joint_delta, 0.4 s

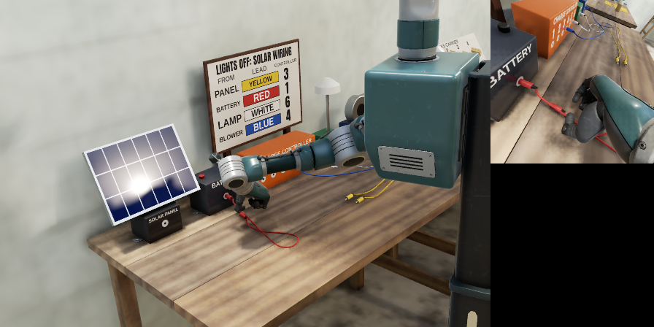R joints 44 18 -60 72 10 -110 152, 590 -165 42, 33 -10 -94, -28 -96 0, 12, tips 18 28 106, 17 66 108, 6 43 74, -10 40 66, -22 39 60. Torso joints 781. Base. Camera -242 1016 770, 53 -76 -37, -83 -54 -8

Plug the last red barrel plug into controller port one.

R491527518479499531490500t500499500i500500500m500500499r500500500l500500500
